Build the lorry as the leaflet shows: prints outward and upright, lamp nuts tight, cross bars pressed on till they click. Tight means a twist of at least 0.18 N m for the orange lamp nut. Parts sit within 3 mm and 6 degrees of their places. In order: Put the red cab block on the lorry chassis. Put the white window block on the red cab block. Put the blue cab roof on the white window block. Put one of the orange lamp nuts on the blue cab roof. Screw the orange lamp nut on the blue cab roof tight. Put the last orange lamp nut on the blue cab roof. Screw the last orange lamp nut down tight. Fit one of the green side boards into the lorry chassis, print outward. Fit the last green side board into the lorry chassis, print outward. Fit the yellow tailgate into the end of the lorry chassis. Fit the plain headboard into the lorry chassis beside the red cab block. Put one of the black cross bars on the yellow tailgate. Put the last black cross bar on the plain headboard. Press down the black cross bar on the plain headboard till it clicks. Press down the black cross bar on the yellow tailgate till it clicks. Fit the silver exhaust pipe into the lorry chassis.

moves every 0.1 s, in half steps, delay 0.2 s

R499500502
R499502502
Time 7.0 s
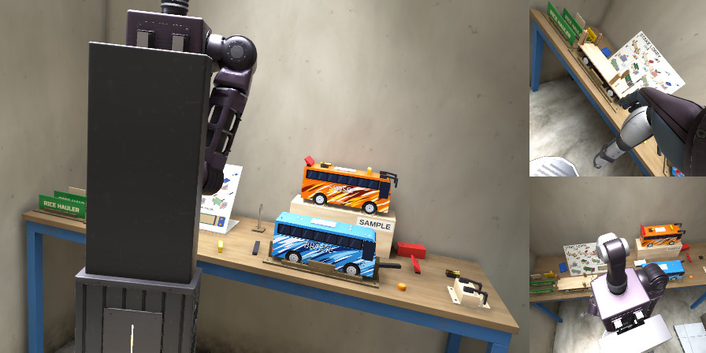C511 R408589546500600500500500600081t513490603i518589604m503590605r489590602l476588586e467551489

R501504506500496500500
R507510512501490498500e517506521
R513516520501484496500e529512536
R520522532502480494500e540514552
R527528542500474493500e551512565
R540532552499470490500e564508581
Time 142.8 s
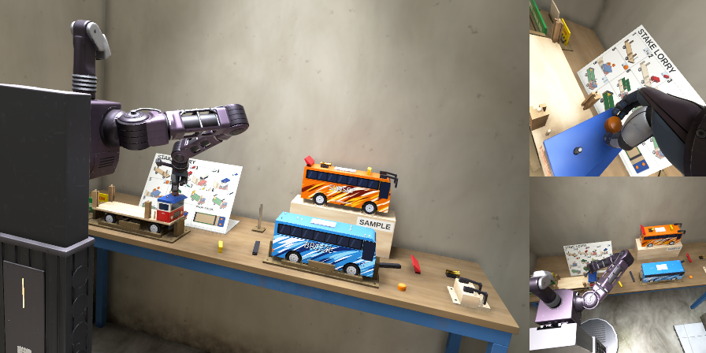C511 R423598621500600500479500598030t513518604i520561605m506561605r492534555l481533550e477519568

hold
Rl501499501e507512493
Rt500504500i500496500m500495500
Ri500491500
Rt500504500i500496500m500495500
Rt500504500i500496500m500499499
Rt500499500i499500500m500499499
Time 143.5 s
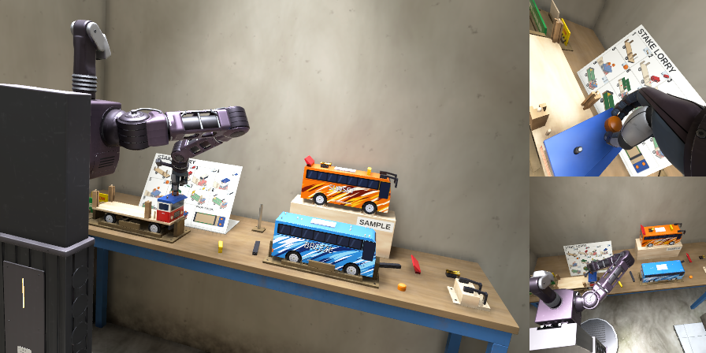C511 R423598621500600500479500598023t513521604i520556605m506557606r492533556l482533550e478520568

Rt501511497i499494499m499494498r500501499l500500499
Rt502522493i498489497m499488496r500500497l500500498
Rt503529488i498485495m499485494l501500498
Rl501500498
Rt503528488i498485495m500485494r500500498l501500498
Rr500500498
R500498500501508498500r500500498l500500498e500510500
R498498499501516498500r500500498l500500498e503520499
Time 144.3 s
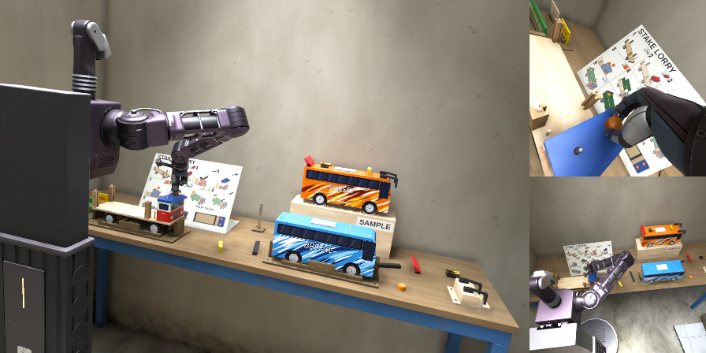C511 R423599621500600500479500598018t513524604i519554605m505555605r492533552l483533547e478520568

R498498499500526500500
R500498500500534500500r500500498l500500498e496524509
R500498500498540499500
R500498500498540499500
R498498499500540500500t506527489i498487495r500501499l500501499
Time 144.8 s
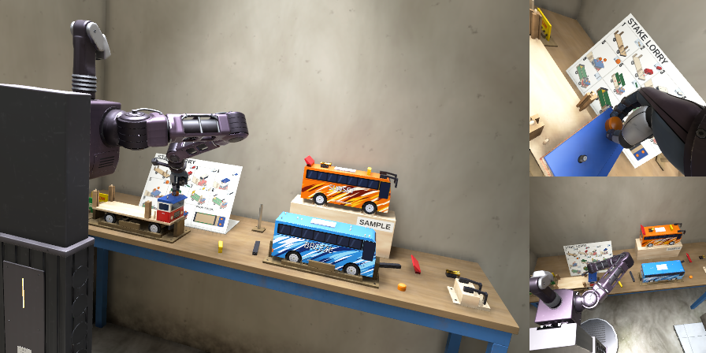C511 R423599621500600500502500600018t511524604i520553605m506556605r492533549l482533544e477526570

R498498499500540500500e477500531
R498498499498540499500t507526490i498489496m498485494
R498498499498540499500t507525490r500501499l500501499e471486536
R498498499498540499500m499486494e469480537
R499498497500540500500e463472538
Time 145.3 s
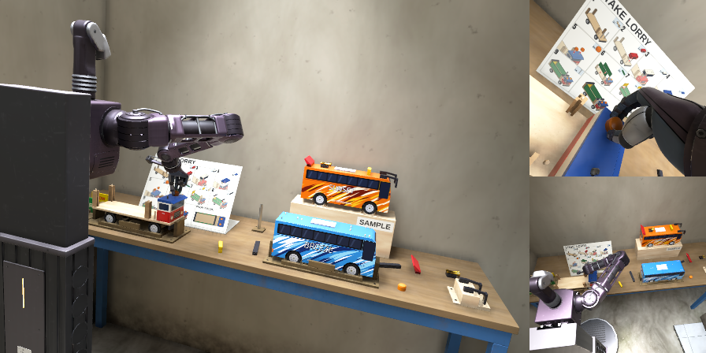C511 R422599621500600500539500592018t510524604i520552605m505556605r492534548l482534543e472526577

R499498497500540500500e455466540
R499498497498540499500t509525490r499501499l500501500e453460539
R498498499498534499500e457464532
R499496497498524499500e470474521
R499498497500514500500
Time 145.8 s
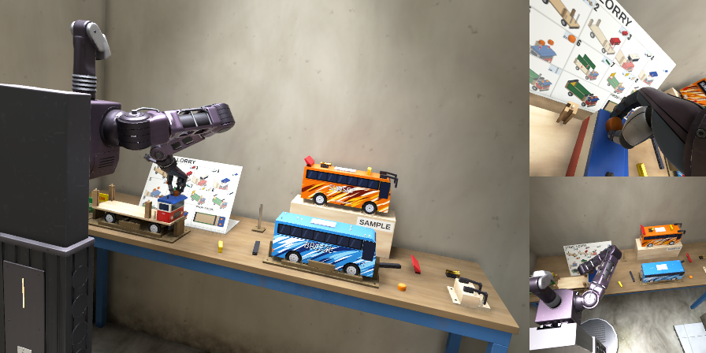C511 R422599621500600500564500577018t509524604i520552605m507556605r491535547l482535543e462518586

Rt511525490i498490496r500501500
hold
hold
Rt512526490m498484494
hold
Rt513527489m498484493
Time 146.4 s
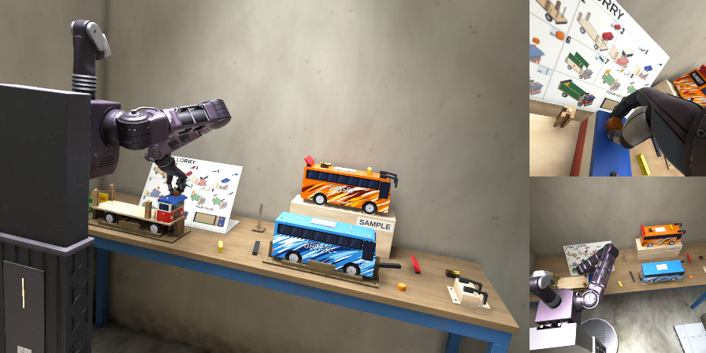C511 R423599621500600500568500573017t509524604i520552605m507556605r491536547l481535543e460517588

hold
hold
Rt507514496i499495498m498492497
Rt499500500i500499500m500500501
Rt499498500i500502500m500502500
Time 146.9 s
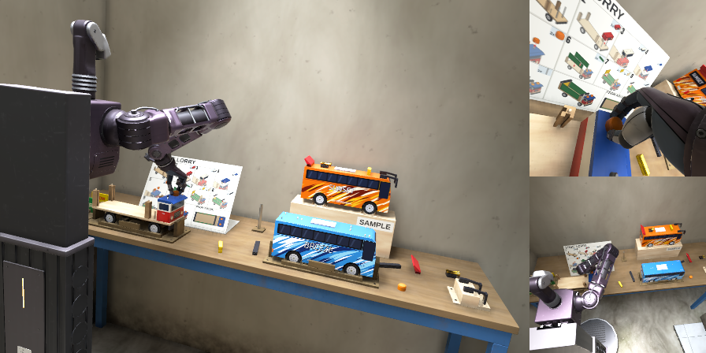C511 R423599621500600500568500574019t510523604i520552605m506557606r491536547l481535543e460517588

Rt500496500i500504500m501504500
Rt501495500i500507500m500505499r500500501l500500501
Rt503496500i499507500m499503500r500500503l501498504
Rt503498500i499506500m499501500r500499503l500499503
Ri500502500r500498506l501498504
Rl500500503
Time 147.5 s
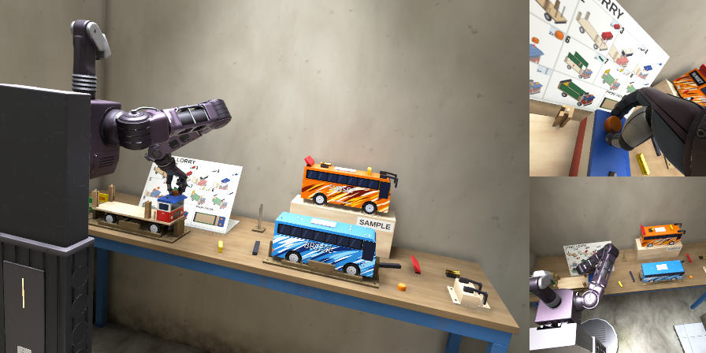C511 R423599621500600500568500573031t511517604i520560605m506561605r491536549l482534545e460517588

Rr500500503
Rm499500500r500500502l500500501
Rl500500501
hold
R498498499501496498500e494490501
R498498499500474500500r500499501e504478491
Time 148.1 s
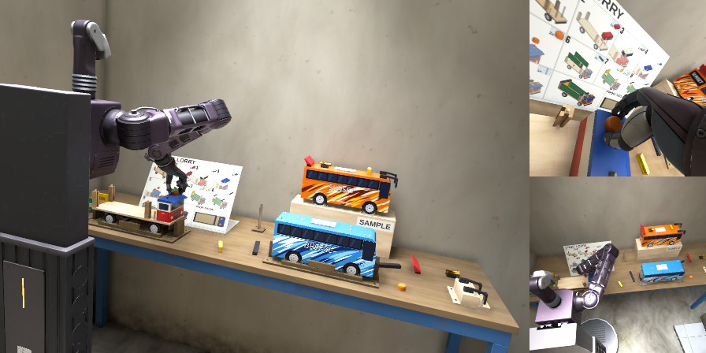C511 R423599621500600500568500573031t512517604i520561605m505561606r492534555l482534549e460517588

R498498499500448500500
R497498498500434500500e544494459
R498498496500432500500e560520446
R497498498500432500500l501499501e565538438
R498498499500432500500e564544432
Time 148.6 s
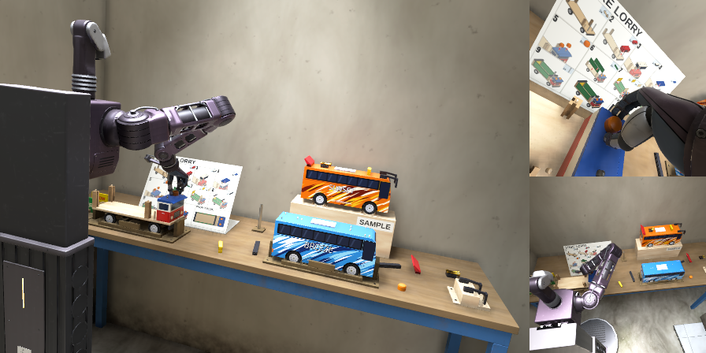C511 R422598621500600500533500594031t512517604i520561605m505561606r492533556l482534549e467515581

R498498499500432500500e556534434
R498498499500434500500t500504501i500495501m500495500e543528442
R498498499502456501500i500491501
Rt500505500i500496500m500494500
Rt500506500i499494500m500499500
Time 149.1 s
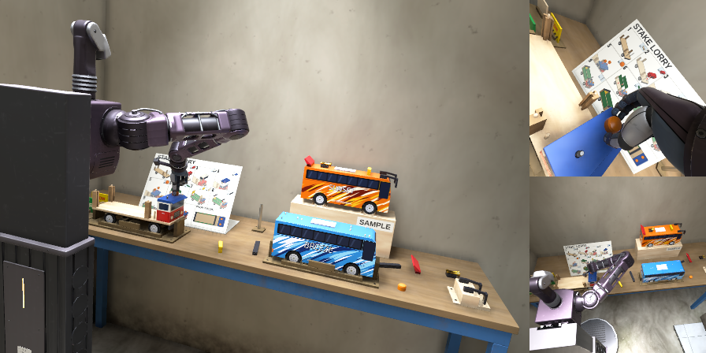C511 R423598621500600500479500598024t512520605i521556606m505558606r492533556l482533550e479523567

Rt500502499i499496499m500498499
Rt501515496i498490498m500493497r500501498l500500499
Rt503528489i498484494m500486494r500500497l500500498
Rt505535483i497480492m499482492
Rr500500498l501500498
Rt504534483i496481492m499482492r500500498l501501498
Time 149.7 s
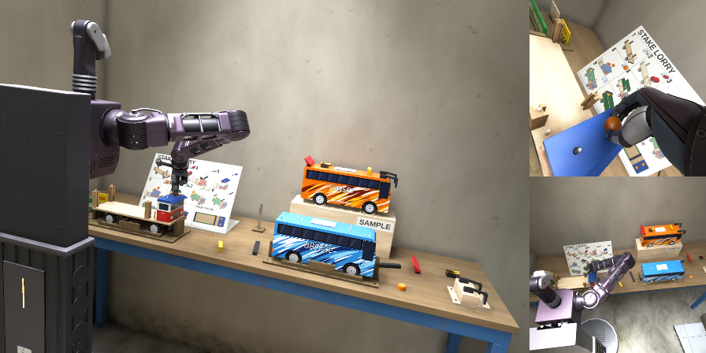C511 R423598621500600500479500598018t512524604i521553605m505555605r492533553l482533548e479523566

Rt504533484m501483492r500500498
R497496501498508499500t504531485i497482493m501484493r500500498l500500498
R498496499498516499500t504529487i499483494m501485494r500500498l500500498
R498496499498524499500t504527489i499485495m500487495r500500498
R498498499500530500500t505524491i498487496m501488496r500500498l500500498
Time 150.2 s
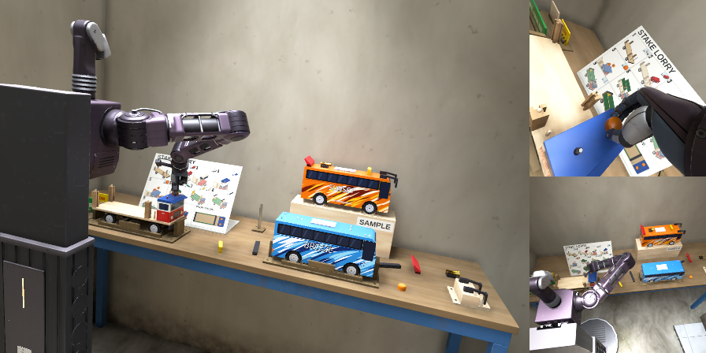C511 R422598621500600500483500599017t511524604i520553605m504555605r492533551l482533546e478523567

R498496499500534500500t504522492i497489496m500490496r500501498l500501498
R498496499498536499500t505519494i498490497
R498498499498536499500t507517495i498491497m500491497
R498498499499536497500t509516496i498492498r500501499l500501499
R498498499501536498500t510515496i498493498m500492497
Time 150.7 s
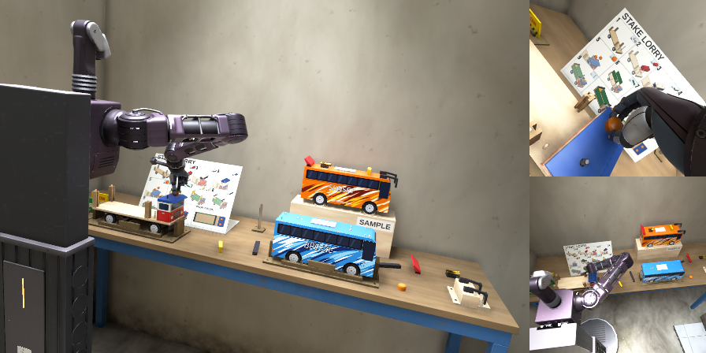C511 R422598621500600500512500599018t507523604i521552605m505556605r492534548l482534543e476526571

R501498498500534500500
R501498498498530499500t511515496i498495498r499501499e482492524
R501498498498522499500
R498496499500512500500t507517495i497494498m500489496
Rt502519493i498493497m500487494r500501500
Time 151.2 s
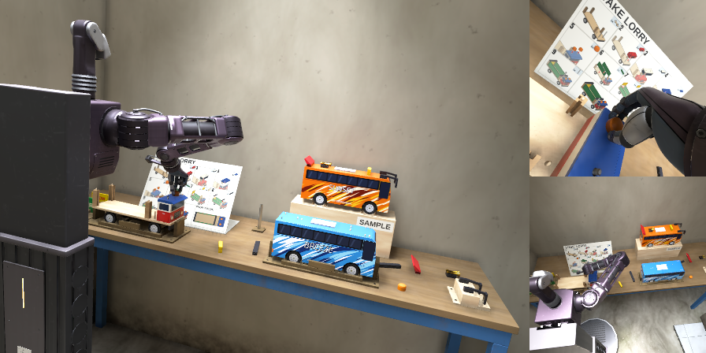C511 R422598621500600500537500593016t515525604i521550605m505557606r491536547l482535543e472527577

Rt500520492i498492497m500485494
Rt500520492i498491497m499484493
hold
Ri498492497
Rt499519493m500485494
Rt498517494i498494498m500487495
Rt498516495m500488496
